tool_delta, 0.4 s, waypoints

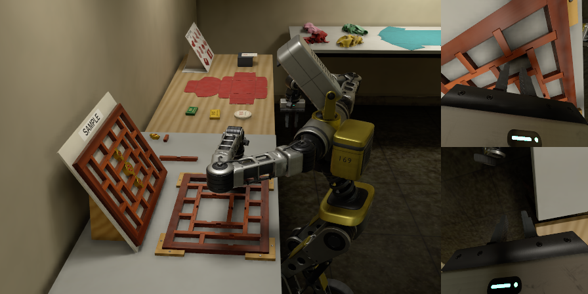R 314 931 1924, 1 100 0, -100 1 9, 29. L 43 970 1505, 3 100 3, 72 0 -69, 22. Base. Camera 1028, -1 48 88, 100 2 0

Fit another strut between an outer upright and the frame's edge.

R500500500500500500500 L649444517499495537500 B500500500
